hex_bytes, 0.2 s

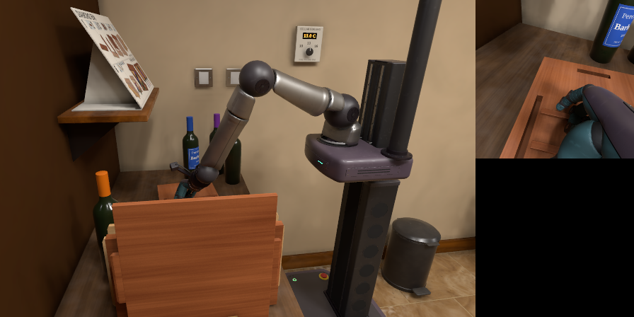R -223 591 1027, -47 88 -7, -17 -1 99, 56, tips 20 0 125, 15 97 125, 6 44 74, -10 40 66, -21 39 60. Base. Camera 631, 1 37 93, 100 -2 0

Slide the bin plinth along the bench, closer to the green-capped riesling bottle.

6DC7BA7757F580781E6467F08058007F37FC7FF8008008008008008008008008007FD7FF7FD
